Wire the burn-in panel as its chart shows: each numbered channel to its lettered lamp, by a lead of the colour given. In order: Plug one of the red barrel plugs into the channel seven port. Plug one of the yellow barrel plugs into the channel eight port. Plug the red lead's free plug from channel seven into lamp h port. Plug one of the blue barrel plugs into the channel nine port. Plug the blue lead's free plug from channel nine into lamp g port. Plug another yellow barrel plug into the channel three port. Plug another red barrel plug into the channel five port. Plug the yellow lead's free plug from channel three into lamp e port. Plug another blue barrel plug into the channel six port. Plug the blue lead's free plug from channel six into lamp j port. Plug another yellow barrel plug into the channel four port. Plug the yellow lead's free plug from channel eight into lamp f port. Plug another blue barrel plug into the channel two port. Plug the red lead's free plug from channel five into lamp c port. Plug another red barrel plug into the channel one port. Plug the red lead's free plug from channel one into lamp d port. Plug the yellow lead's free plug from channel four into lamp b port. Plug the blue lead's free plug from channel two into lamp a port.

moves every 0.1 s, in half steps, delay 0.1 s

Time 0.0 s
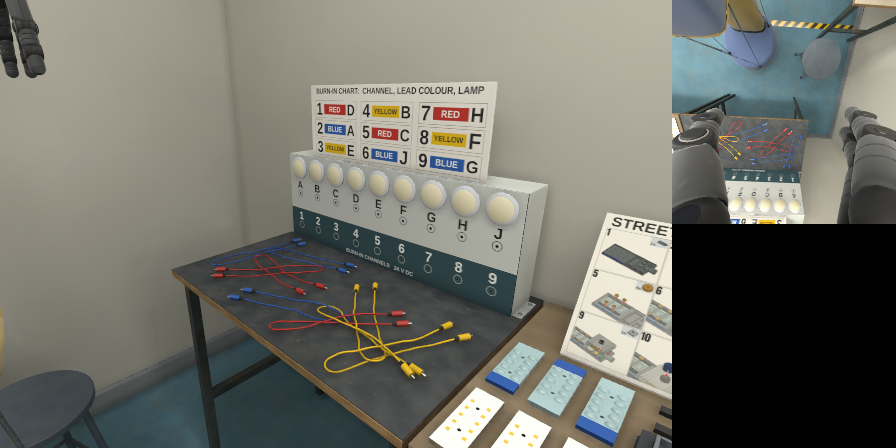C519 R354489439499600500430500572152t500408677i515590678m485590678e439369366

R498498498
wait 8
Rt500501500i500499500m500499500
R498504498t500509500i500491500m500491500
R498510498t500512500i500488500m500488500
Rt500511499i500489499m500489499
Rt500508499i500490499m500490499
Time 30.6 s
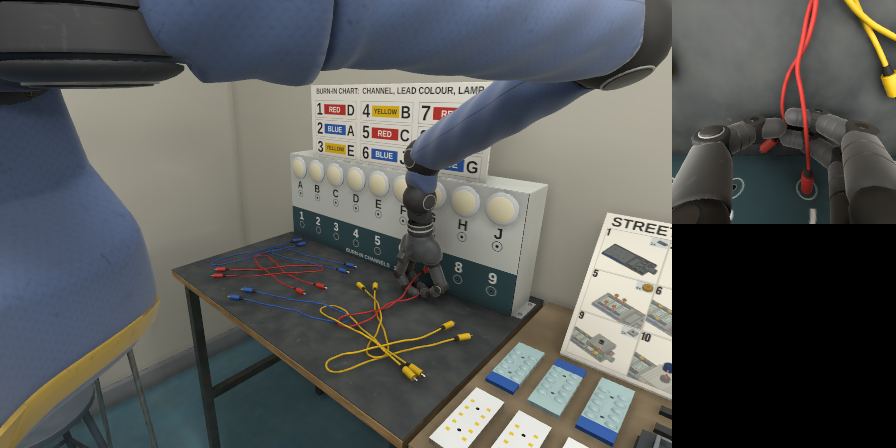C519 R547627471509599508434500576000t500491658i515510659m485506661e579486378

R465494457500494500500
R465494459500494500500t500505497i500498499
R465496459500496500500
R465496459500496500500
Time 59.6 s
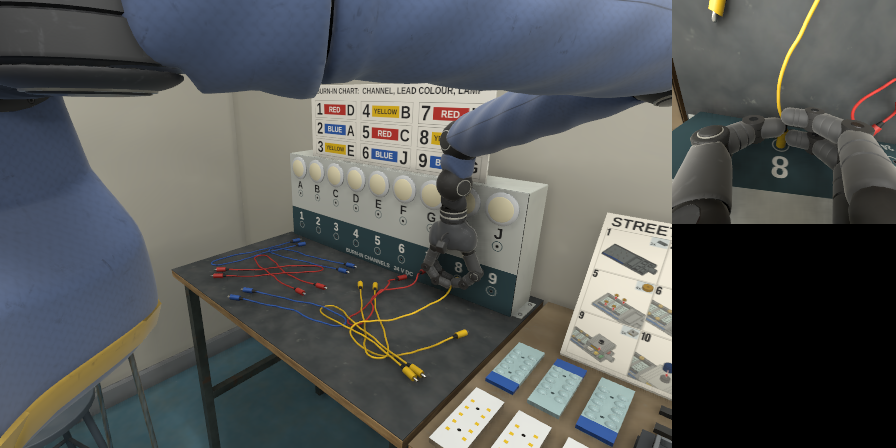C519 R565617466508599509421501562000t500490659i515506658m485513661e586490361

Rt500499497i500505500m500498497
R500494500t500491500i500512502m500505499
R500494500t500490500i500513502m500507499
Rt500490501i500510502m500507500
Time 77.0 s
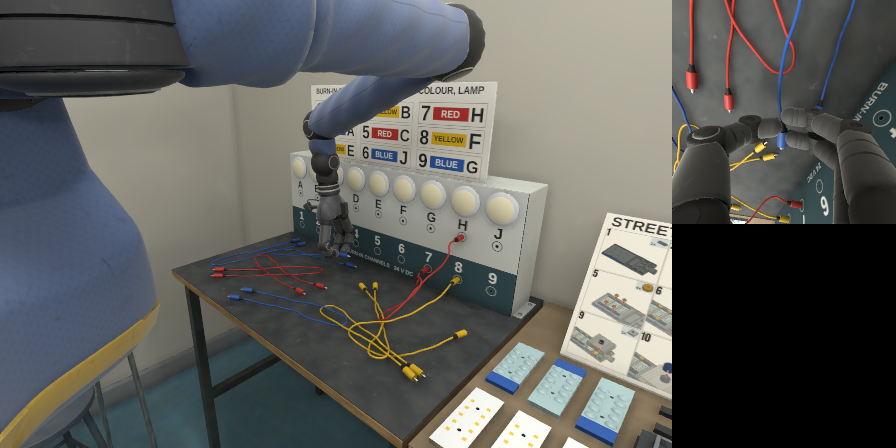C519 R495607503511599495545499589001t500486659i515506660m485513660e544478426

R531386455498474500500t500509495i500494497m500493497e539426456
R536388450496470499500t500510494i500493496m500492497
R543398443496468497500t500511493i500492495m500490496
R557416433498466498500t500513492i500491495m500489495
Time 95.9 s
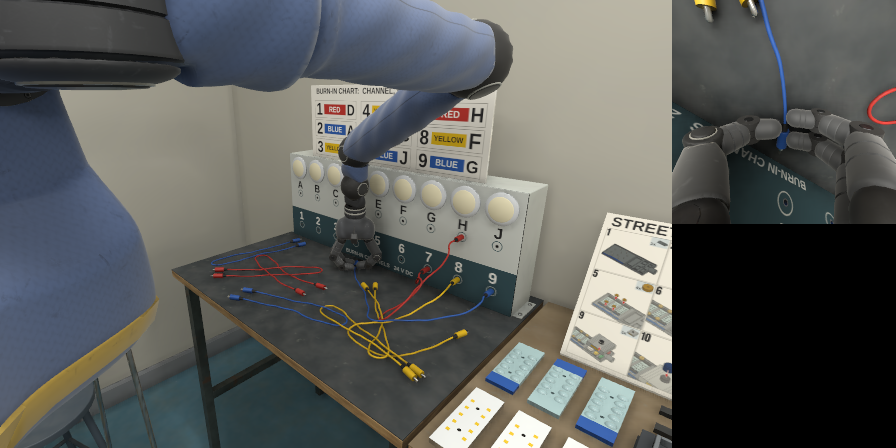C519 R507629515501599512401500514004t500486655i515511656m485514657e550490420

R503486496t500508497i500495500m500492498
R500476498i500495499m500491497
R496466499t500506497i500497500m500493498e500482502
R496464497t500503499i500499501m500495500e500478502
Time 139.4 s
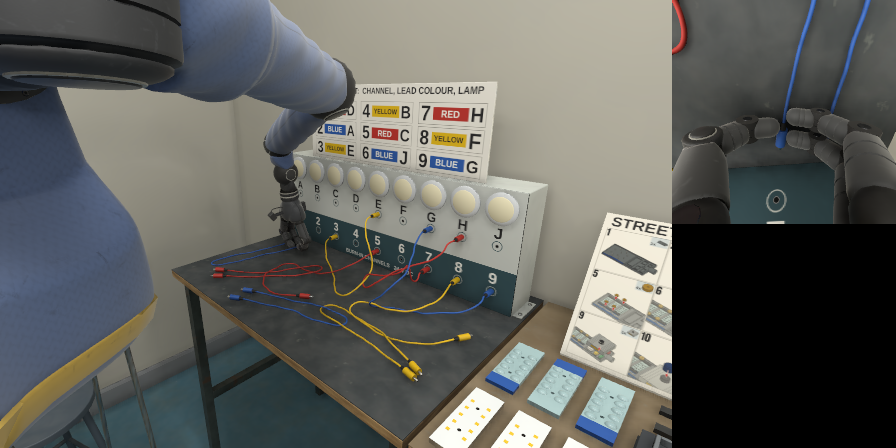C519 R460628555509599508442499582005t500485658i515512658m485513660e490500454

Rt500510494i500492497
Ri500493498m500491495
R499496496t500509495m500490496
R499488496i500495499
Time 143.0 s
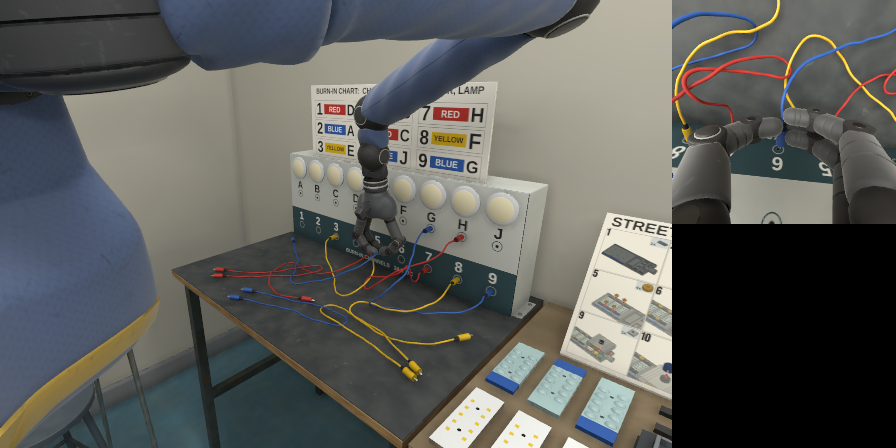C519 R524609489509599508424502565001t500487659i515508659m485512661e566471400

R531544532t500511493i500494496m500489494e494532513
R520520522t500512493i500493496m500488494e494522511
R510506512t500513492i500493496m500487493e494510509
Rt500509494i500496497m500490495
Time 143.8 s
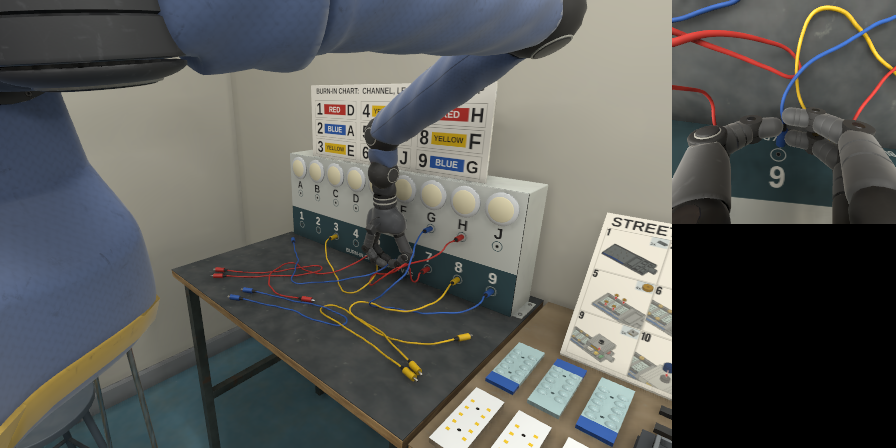C519 R529616494509599509424501565000t500487659i515507659m485512661e565475402

R508498510512502488500
R510500510510500492500
R510502510
R508500510
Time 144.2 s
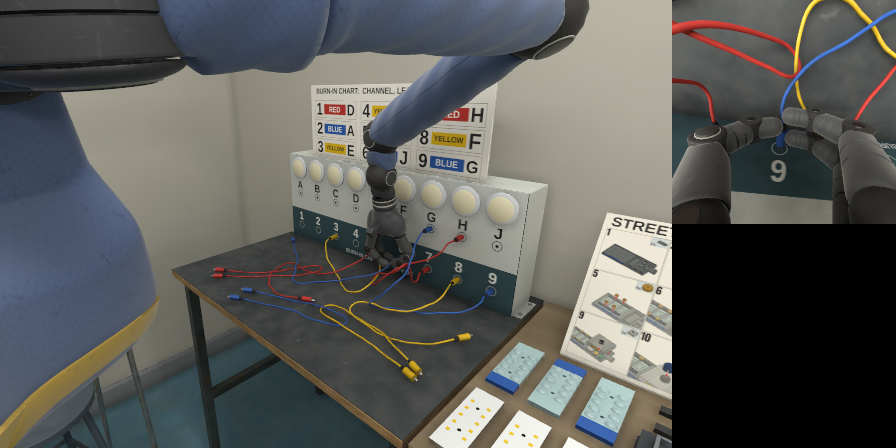C519 R532617496514598515424501565000t500487659i515507659m485512661e566476402

R505496507
R501494504t500507495
Rt500509495i500497498m500491496
R500496502t500510494i500496498m500490495
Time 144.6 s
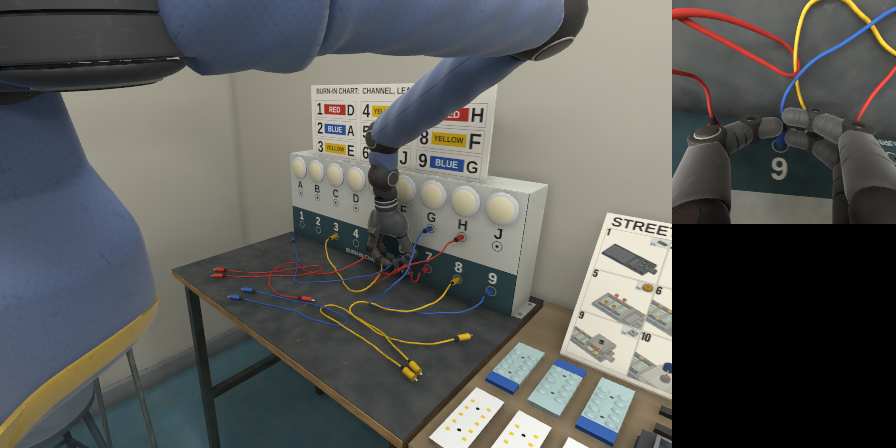C519 R532617497514598515424501565000t500487659i515507659m485512661e565476402

Rt500511493i500495497m500489494
Rt500512493i500494497m500488494
Rt500513491i500493496m500487493
R502496502500500498500
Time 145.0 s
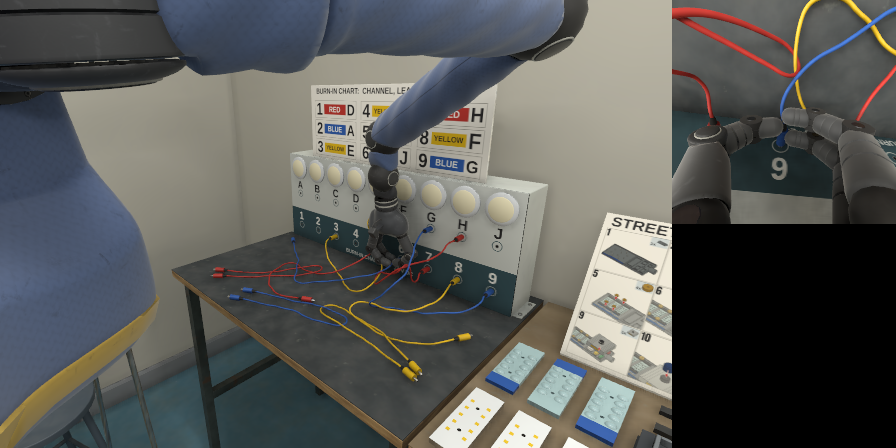C519 R532617497514598515424501565000t500487659i515506658m485512661e565476402

R505498507505500495500
R506498511508500491500t500513492
R508496512
R510496512
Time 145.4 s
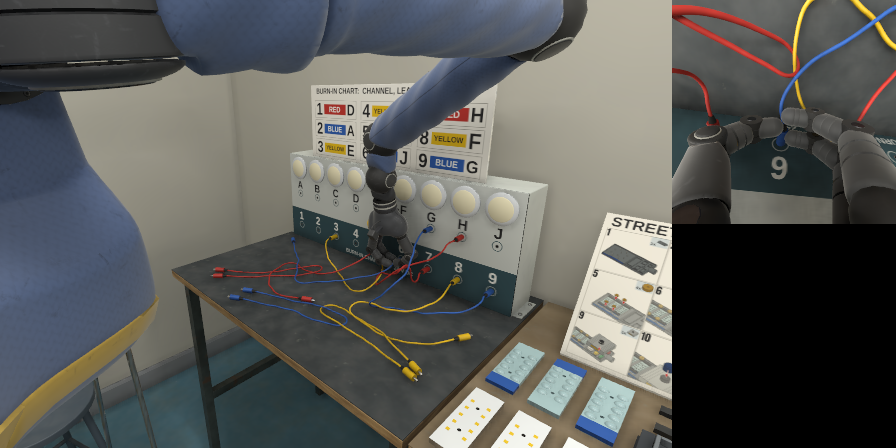C519 R533617498518597518424502565000t500487659i515506658m485512661e565476402

R508496510
R505494507502500498500
R501494504
R498494502
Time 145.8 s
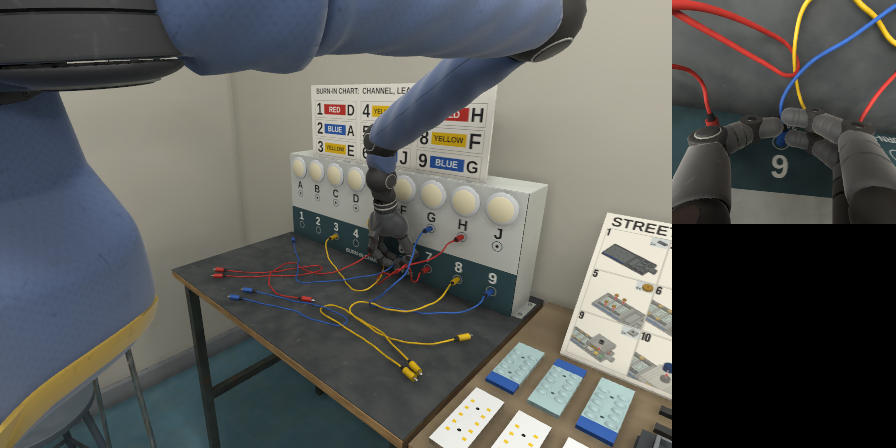C519 R534617498519596519424502565000t500487659i515506658m485512661e565477402

hold
R498494500
hold
hold
Rt500511492i500495497m500488494
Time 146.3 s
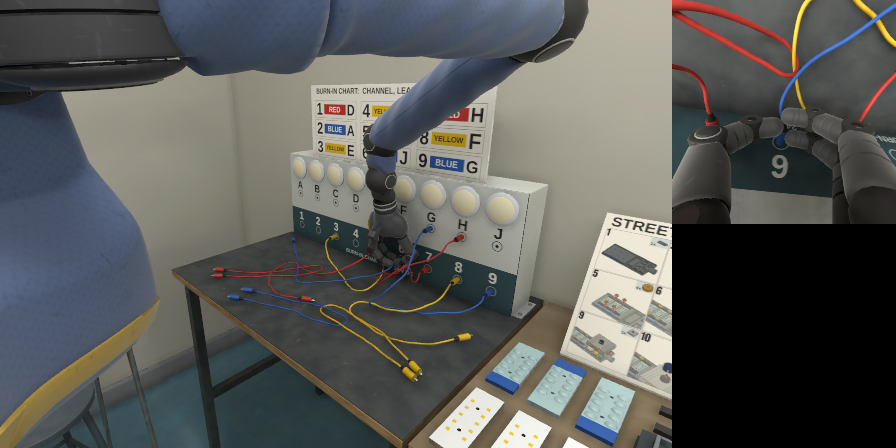C519 R534617498519596519424502565000t500487659i515506658m485512661e566477402

R498494502t500504496i500502500m500496497
Rt500495499i500510501m500504498
Rt500492500i500512501m500507499
Rt500492500i500512501m500507499
Ri500507501
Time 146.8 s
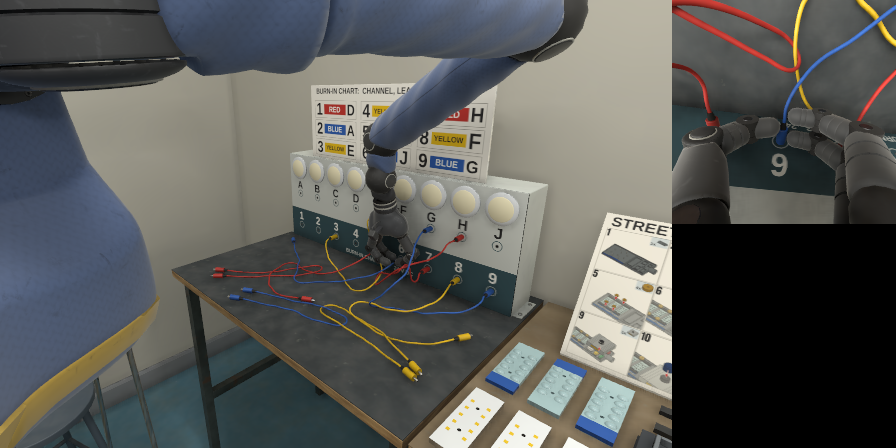C519 R534617499519596519424502565014t500481659i515517659m485517660e565476402

Rt500499500i500502501
Rm500500501
R488492490t500494500i500506501m500506501
R471484472i500506500
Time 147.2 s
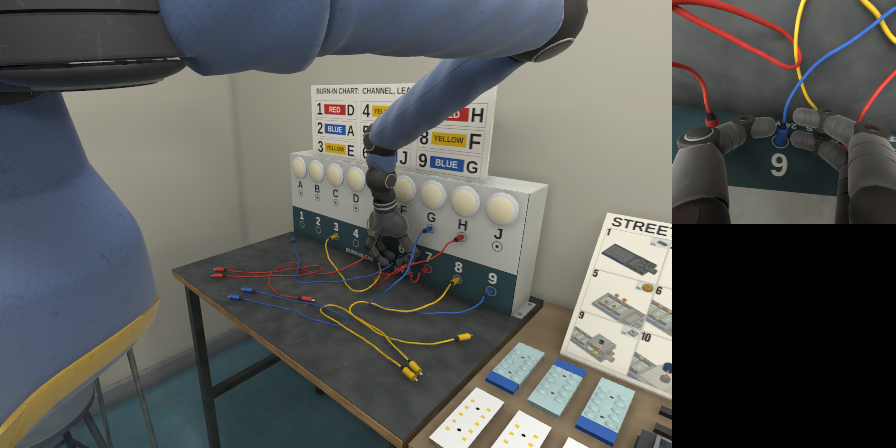C519 R533617498518596519424502565019t500478659i515520660m485520660e566476402

R453468457
R439446446e506470487
R438420452e504458489
R447398468498498502500e502450488
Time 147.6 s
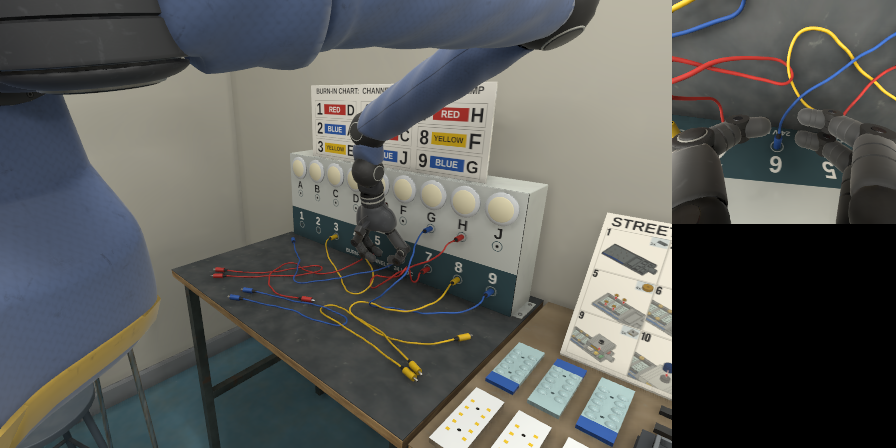C519 R522606488519596520424501565030t500473659i515525660m485525661e567470399

R440402493498492502500m500501499e489450506
R419426518496488501500e469458535
R404456545494484501500e449478564
R405478572493480503500e439494576
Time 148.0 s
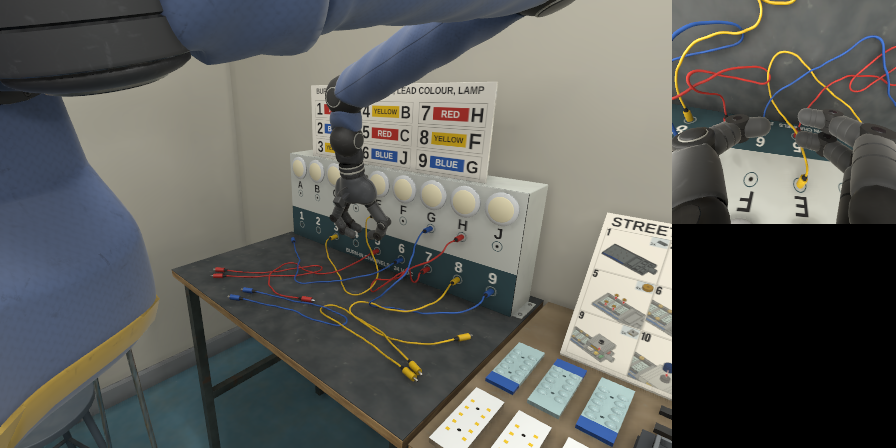C519 R506590491516597520419501559031t500472659i515526660m485526660e561461405

R413498586495478503500e434508579
R418516589497478504500e433518577
R421528587497476504500e431528575
R423534585497474504500e428532572
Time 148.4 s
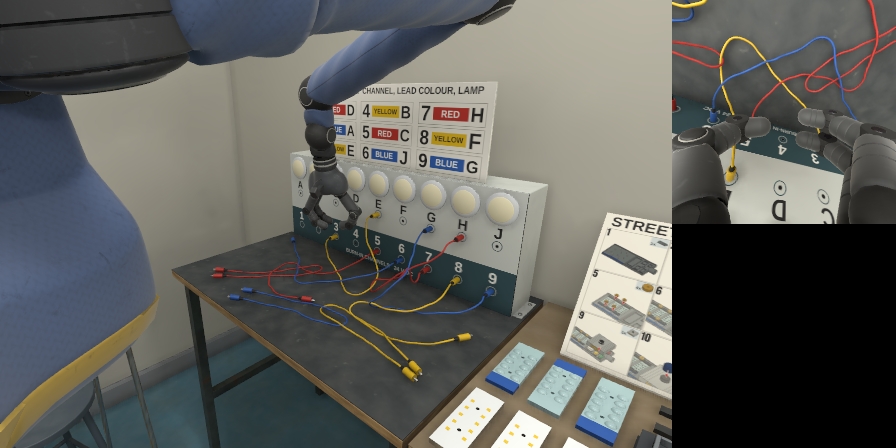C519 R488594510510598518410502544031t500473659i515526660m485526660e546463422

R421538585497474504500
R423538585498476502500
R423538587498476502500
R423540587498476502500e404542566
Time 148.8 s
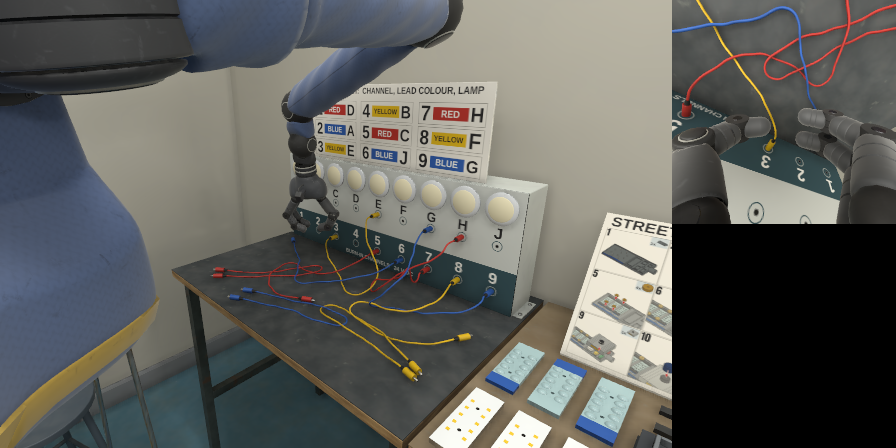C519 R471603529505599515404501527031t500473659i515526660m485526660e528471438

R425540588498476502500e395540564
R426538590500478502500e389542559
R436540592500480500500
R453538599500482500500
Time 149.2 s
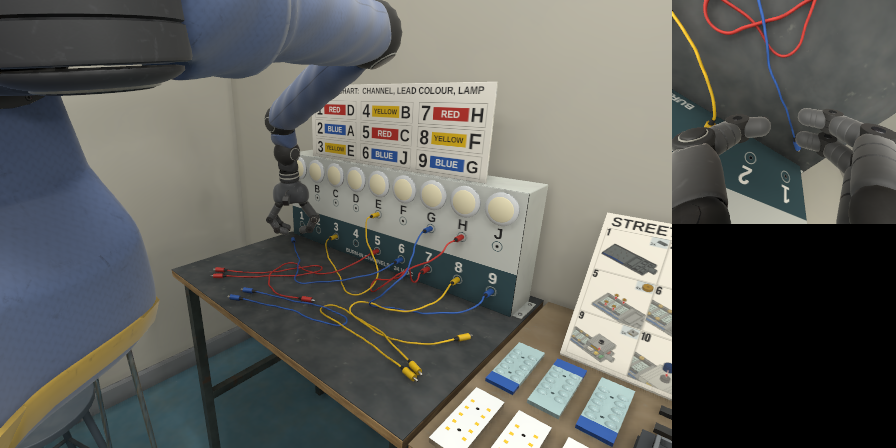C519 R454613551501599513400500509031t500473659i515526660m485526660e504479451

R472532595500486500500
R494528578500492500500
R506516554502496498500
R509506530
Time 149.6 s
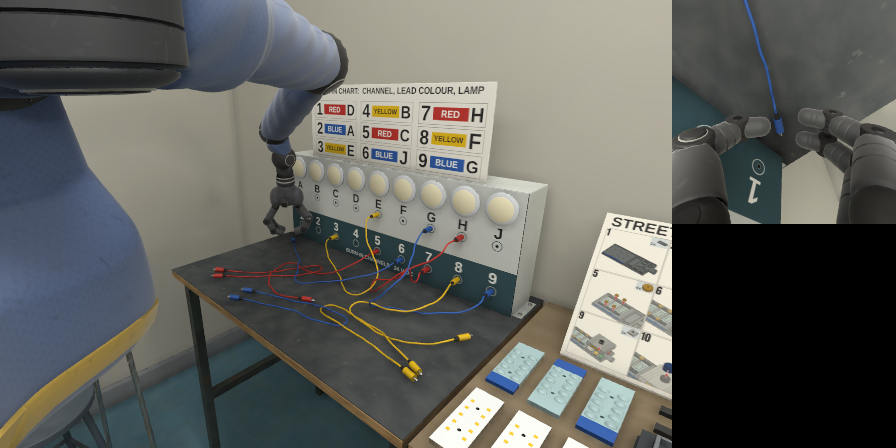C519 R452619565500599511400500503031t500473659i515526660m485526660e483490457

R506500513
hold
R500498498
hold
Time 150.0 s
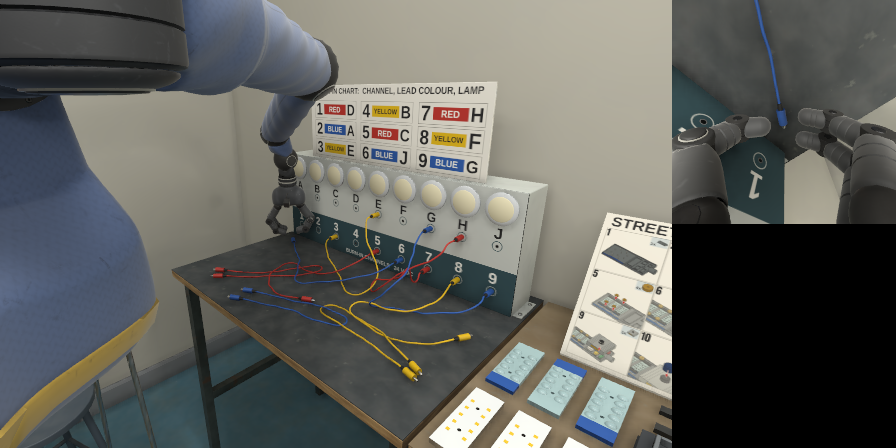C519 R453619567500599512400500503031t500473659i515526660m485526660e481491457

hold
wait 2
R500498498
hold
hold
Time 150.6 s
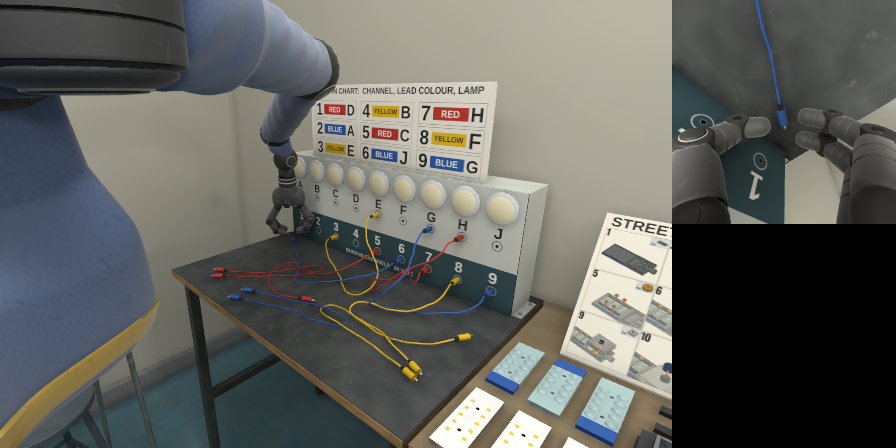C519 R453619567501599512400500503031t500473659i515526660m485526660e481491457

hold
R506520489500490500500t500506500i500495500m500496501
R512542480500482500500
R509546483i500495500m500495500
R501532494500496500500t500499500i500499500m500499500
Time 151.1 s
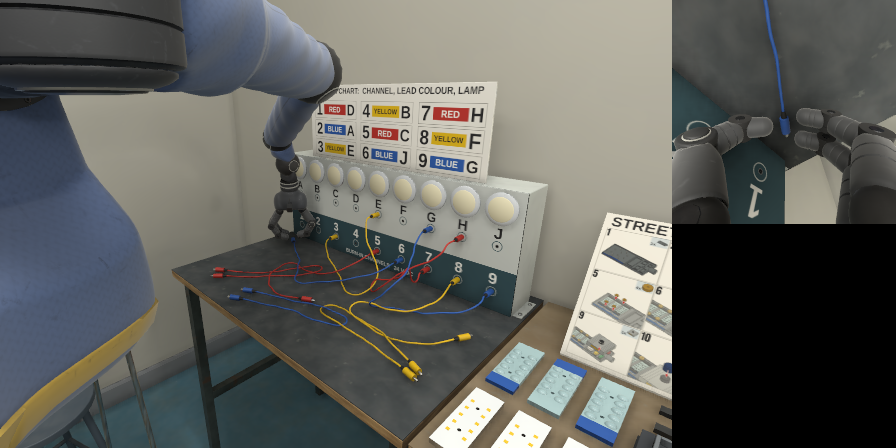C519 R455625565500599512400500495022t500477659i515522660m485523660e484494457

R494520497t500501499i500498499m500497499
R496510497t500505496i500495498m500494497
R498508498500500500500t500510495i500492498m500491496
Rt500510495i500492498m500492496
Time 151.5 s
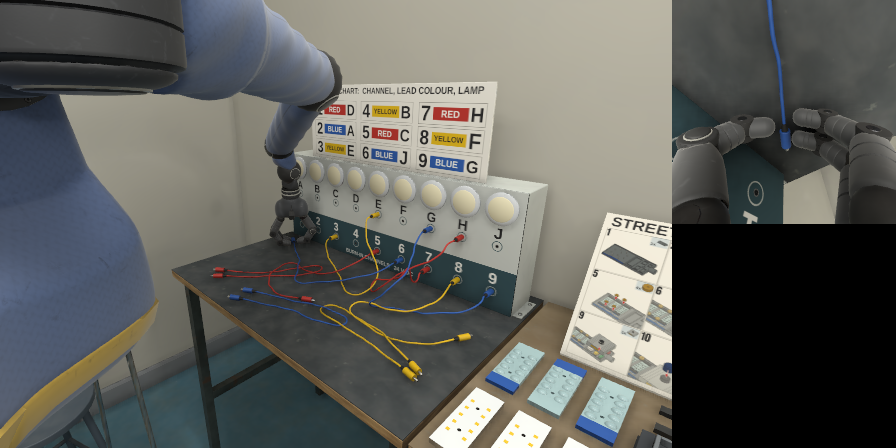C519 R455629565499599512400500495015t500480657i515518657m485518659e482497457

Rt500507497i500493499m500494498
Rt500504499i500495500m500495499
Rt500505499i500496501m500494499
Rt500506498i500496500m500494499
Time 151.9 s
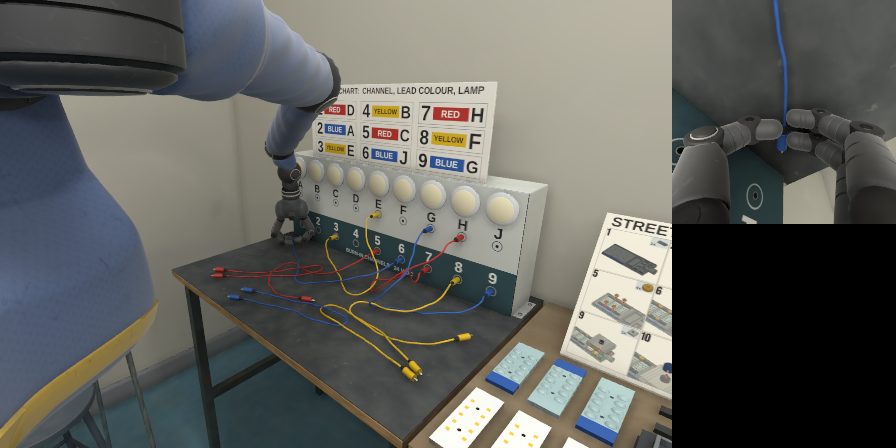C519 R455629565499599512400500495003t500487654i515511655m485513656e482497457

R500494498t500506498i500495500m500493499
R500486498t500507498i500495500
R498476498t500506498
R496466497t500504499i500499501m500495499
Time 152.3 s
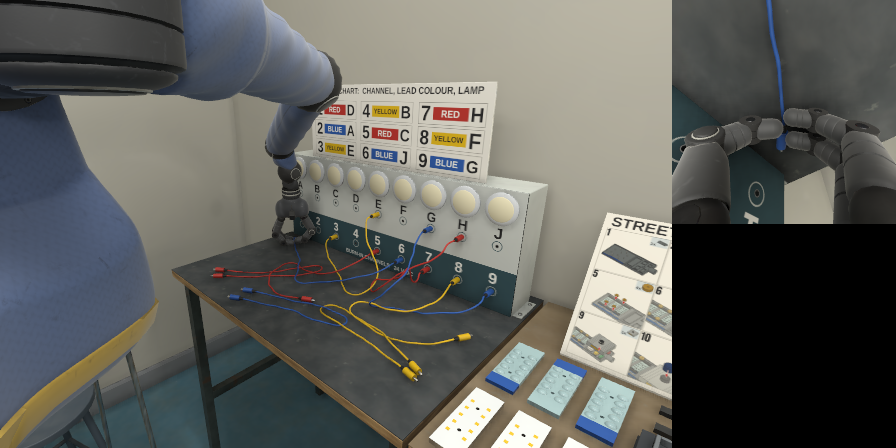C519 R455627565499599512400500495000t500488657i515508657m485513658e483495457

R498462498t500503499m500495500
R499468496
R499482496m500495499
Rt500504498i500498500
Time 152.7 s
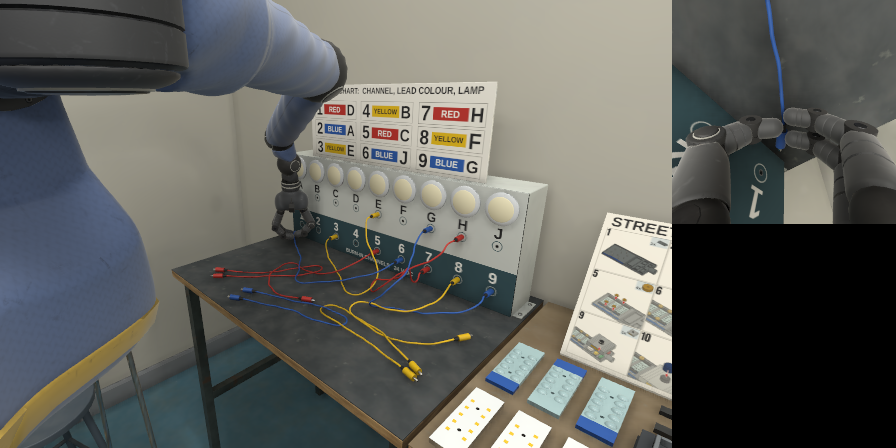C519 R455621565499599512400500495001t500487658i515508658m485512660e485491456

hold
hold
hold
R506480479
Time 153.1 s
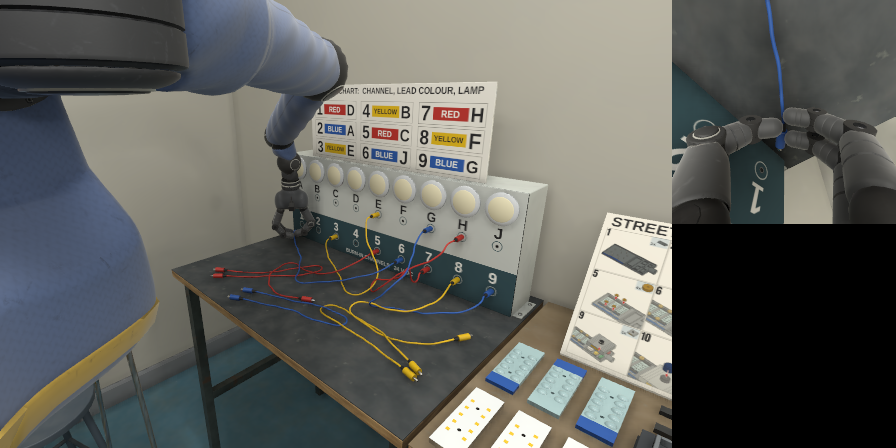C519 R455621565499599512400500495000t500487658i515508659m485512660e485491456

R514462456
R527444432t500506497i500497499m500494498e588442476
R532434414t500507496i500497498m500493497e598430463
R533424409t500508496i500496498m500492497
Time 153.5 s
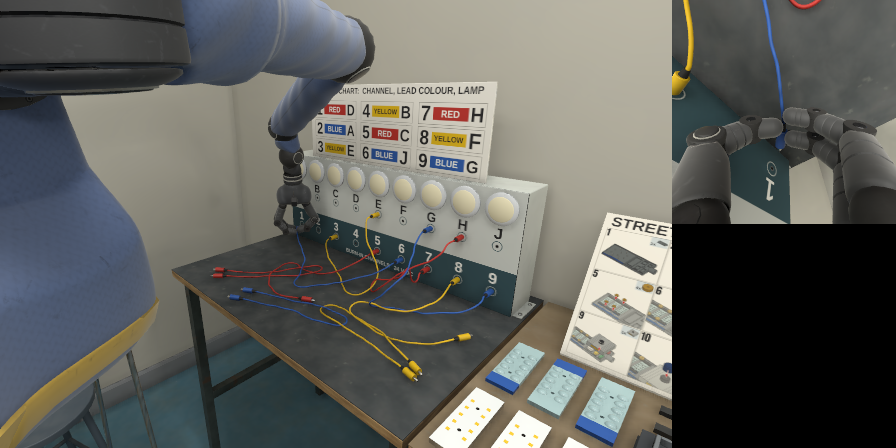C519 R462609550500599513400500495000t500487658i515507659m485512660e504478450

R532422404t500509495i500495497m500491496
R534420405t500511494i500494497m500490495
R536424403t500512493i500493496m500488494
R534424405e578446441
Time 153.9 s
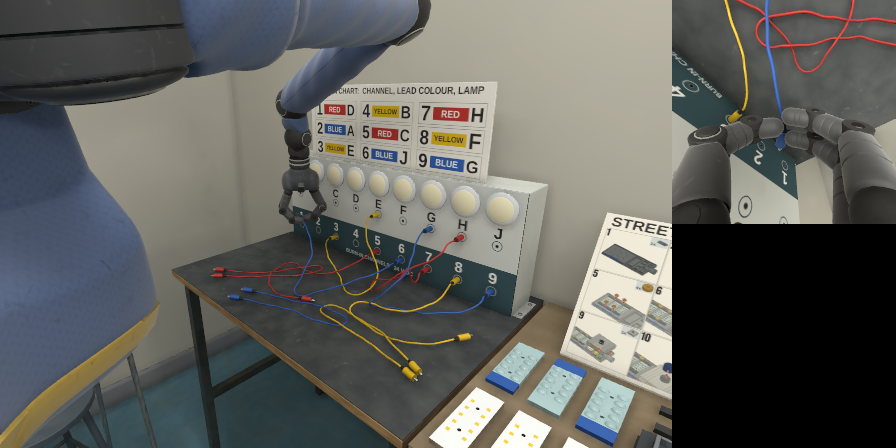C519 R469594532500599514400500495000t500488659i515506658m485512660e526464438

R534422405e572444438
R534422405496504501500e569448435
R534424403496508501500e568454431
R536422405496510499500e562454430
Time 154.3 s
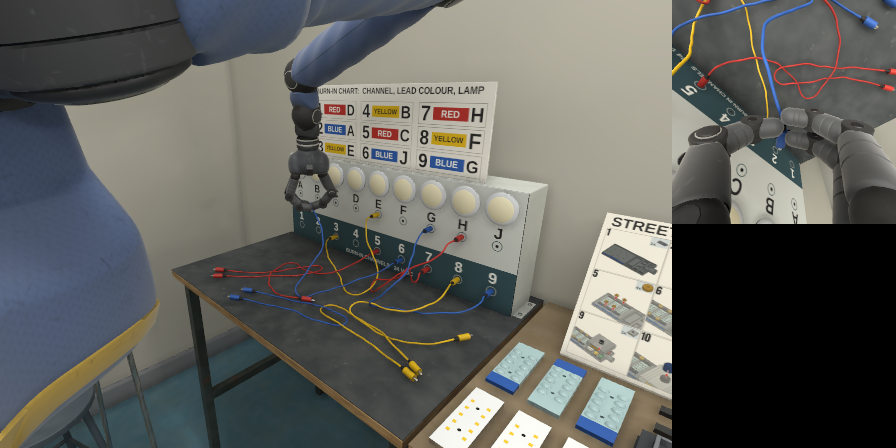C519 R477578512500599513400500498000t500488659i515506658m485512660e542451422

R536424405498514500500e558456427
R540428404498518500500
R549436401496518501500
R561454401496520501500
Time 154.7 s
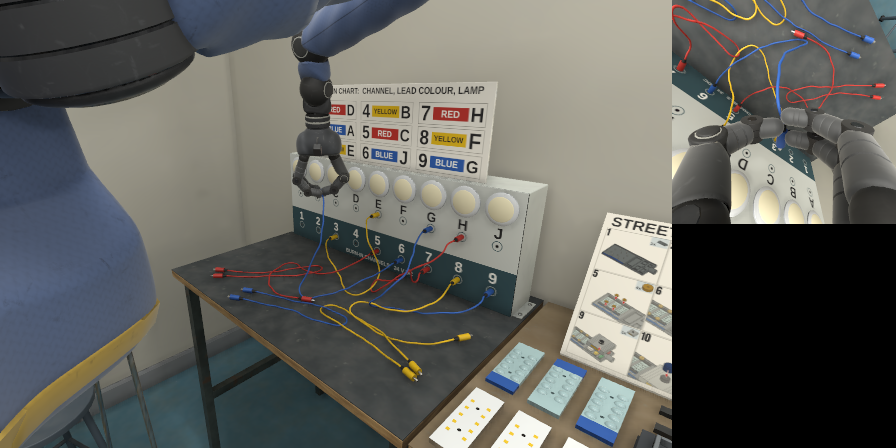C519 R487563491501599514400500509000t500488659i515506658m485512660e556442404

R572474406496522499500e563494410
R584494412496524499500e560502409
R591512417496524499500e560518409
R593524424498524500500t500511493i500495497m500489495e560532407
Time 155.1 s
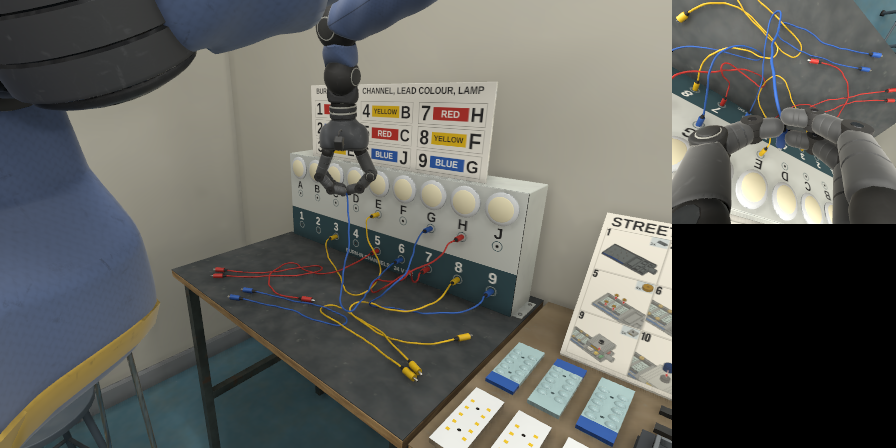C519 R507562471503599512404500528000t500488659i515505658m485512660e570443384

R595530428498524500500t500509494i500496498e556536409
R594534430498524500500t500506496i500499499m500492497e549538409
R594532430498524498500m500493497e545540409
R595532428498524498500i500499499e542542404
